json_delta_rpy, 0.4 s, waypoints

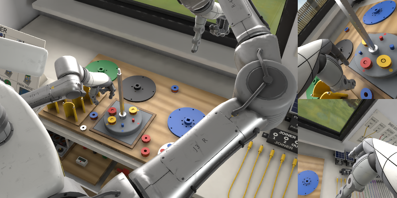R 678 97 473, 0 0 -100, 100 0 0, 71, tips 9 -10 133, 17 108 136, 7 47 81, -11 43 72. L 476 408 96, 3 5 -100, -100 7 -3, 26, tips 14 -22 134, 16 -81 136, 7 -47 80, -10 -44 71. Camera 39 -471 1086, 42 56 -72, 80 -60 0

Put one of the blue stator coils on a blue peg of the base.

{"right": {"position": {"x": -0.3, "y": -0.1, "z": 0.2}, "rotation": {"roll": 0.1, "pitch": -0.1, "yaw": 0.0}, "thumb": {"thumb_x": 0.0, "thumb_y": 0.2, "thumb_z": 0.1}, "index": {"index_x": 0.4, "index_y": 4.6, "index_z": -1.3}, "middle": {"middle_x": 0.0, "middle_y": 0.0, "middle_z": -0.1}, "ring": {"ring_x": 0.3, "ring_y": -0.1, "ring_z": 0.5}}, "left": {"position": {"x": -48.2, "y": 4.2, "z": -42.1}, "rotation": {"roll": 12.1, "pitch": -1.0, "yaw": 16.4}, "thumb": {"thumb_x": -0.5, "thumb_y": -0.2, "thumb_z": 0.0}, "index": {"index_x": 0.0, "index_y": 1.1, "index_z": 0.0}, "middle": {"middle_x": 0.0, "middle_y": -0.4, "middle_z": -0.2}, "ring": {"ring_x": -0.1, "ring_y": -0.1, "ring_z": -0.3}}}
